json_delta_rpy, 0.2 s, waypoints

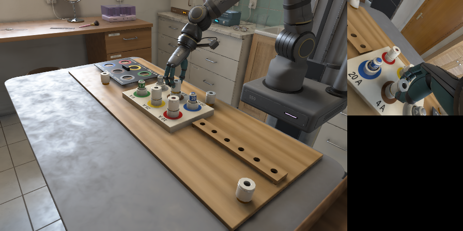R 461 -160 87, -1 0 -100, 100 7 -1, 26, tips 11 19 104, 20 58 105, 5 58 105. Base. Camera 938 408 408, -55 -66 -52, -78 62 4

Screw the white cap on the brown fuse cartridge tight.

{"arm": {"position": {"x": -0.3, "y": -0.3, "z": 0.0}, "rotation": {"roll": -0.1, "pitch": -0.3, "yaw": -26.1}, "grip": 0.14, "thumb": {"thumb_x": 3.0, "thumb_y": 18.3, "thumb_z": -4.9}, "index": {"index_x": -1.6, "index_y": -6.9, "index_z": -1.2}, "middle": {"middle_x": -0.2, "middle_y": -8.7, "middle_z": -2.9}}, "base": {"forward": 0.1, "left": 0.5, "turn_left": 0.0}}
